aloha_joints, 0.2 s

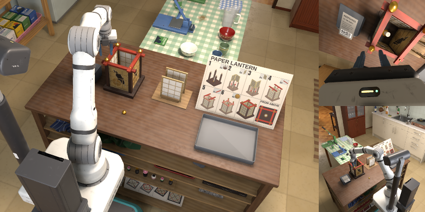R joints -16 25 90 0 65 167, 595 157 259, 0 0 -100, 49 -87 0, 40. Torso joints 490. Base. Camera -476 -407 1282, 63 16 -76, 31 -95 6
[-0.284, 0.443, 1.566, 0.004, 1.129, 2.917, 0.37, 0.490, 0.000, 0.000, 0.000]

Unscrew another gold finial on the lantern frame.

[-0.282, 0.458, 1.584, 0.004, 1.097, 2.915, 0.37, 0.490, 0.000, 0.000, 0.000]
